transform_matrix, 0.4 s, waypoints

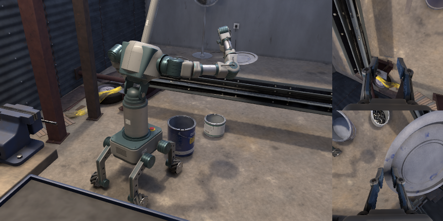R 624 -350 814, 26 -14 -95, 81 -50 30, 20. L 583 268 596, 45 4 -89, -88 -10 -46, 46. Base. Camera -1263 -1096 1485, 73 49 -48, 56 -83 1
right matrix: 0.518 0.814 0.261 0.624 0.855 -0.498 -0.144 -0.350 0.012 0.298 -0.955 0.814; gripper: 0.020
left matrix: 0.107 -0.884 0.455 0.583 -0.994 -0.100 0.039 0.268 0.011 -0.456 -0.890 0.596; gripper: 0.046
base: 0.000 0.000 0.000

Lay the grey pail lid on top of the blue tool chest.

right matrix: 0.561 0.777 0.285 0.614 0.828 -0.529 -0.187 -0.455 0.005 0.341 -0.940 0.914; gripper: 0.000
left matrix: 0.108 -0.885 0.454 0.583 -0.994 -0.102 0.037 0.268 0.013 -0.455 -0.890 0.595
